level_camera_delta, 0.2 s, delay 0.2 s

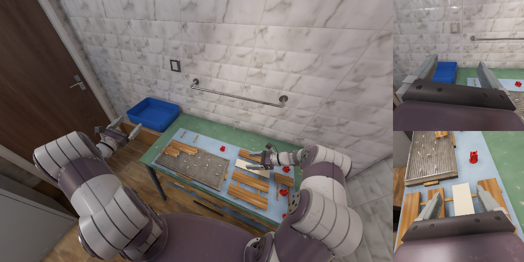R 311 663 429, -70 62 35, 44 -1 90, 82. L -328 422 492, 34 -7 94, 92 21 -32, 94. Base. Camera 757, 0 70 72, 100 0 0

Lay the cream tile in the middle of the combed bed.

R498500500500500500500 L498501501500500500500 B488461500
